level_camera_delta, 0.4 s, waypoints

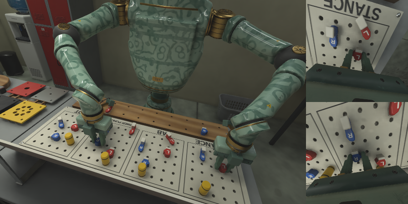R -172 469 382, 1 100 0, 97 -1 -26, 26. L 286 470 298, 0 100 0, 97 0 -26, 26. Base. Camera 1326, 5 58 82, 100 -8 0

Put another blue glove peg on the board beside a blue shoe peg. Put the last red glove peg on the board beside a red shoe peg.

R500500500501500500516 L500500500501500500516 B500500500
